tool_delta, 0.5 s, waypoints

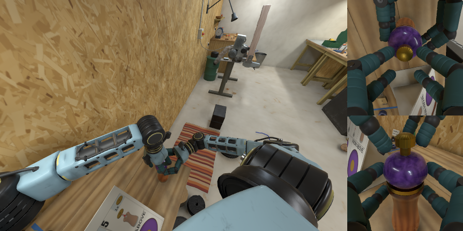R -51 535 231, -84 14 -53, -53 0 85, 49, tips 19 -32 131, 19 33 131, -19 29 130, -19 -30 131. L -65 477 213, 0 100 0, 83 0 -56, 27, tips 19 22 131, 19 -21 131, -19 -21 131, -19 21 131. Base. Camera 664, 0 68 73, 100 0 0

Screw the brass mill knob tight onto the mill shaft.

R500500500500500500485t500507499i500488498m500492498r500510498 L503511500500500432491t500494499i500508499m500508499r500492499 B500500500
